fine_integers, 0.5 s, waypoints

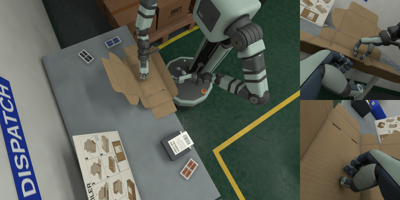R 480 31 15, 1 1 -100, 44 90 1, 14, tips 13 27 104, 18 52 105, 3 54 105, -10 55 102. L 321 98 38, 29 -92 -25, -95 -30 0, 47, tips 13 -10 104, 17 -69 105, 3 -69 105, -10 -70 102. Base. Camera 691 459 977, -16 -26 -95, -89 45 3
47984,3094,1468,7010,30565,124,1362,1290,2675,10371,1754,5205,10501,329,5389,10511,-1022,5497,10224,32124,9816,3816,16450,-12106,12718,4675,1262,-986,10435,1674,-6922,10532,348,-6920,10509,-1046,-6962,10200,0,0,0

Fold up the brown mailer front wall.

47860,2623,315,7070,30610,-156,3217,1190,1546,10579,1756,6197,10618,323,5842,10693,-1020,5503,10221,37356,9613,6678,17339,-12788,12005,4989,1273,-892,10434,1849,-7221,10525,351,-6985,10511,-1042,-7025,10199,2,6,-1
